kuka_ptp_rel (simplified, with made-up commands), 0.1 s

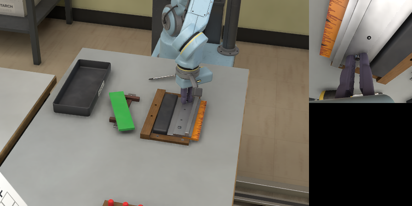R joints -37 30 -35 106 5 59 118, 529 99 31, 0 -1 -100, 63 -77 0, 9. Torso joints 412. Camera 1795 258 903, -80 -16 -57, -21 98 3

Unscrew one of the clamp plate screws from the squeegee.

PTP_REL {A1 2.32, A2 -0.67, A3 3.47, A4 0.05, A5 -2.00, A6 -0.72, A7 -10.28}
GRIP(8.4)
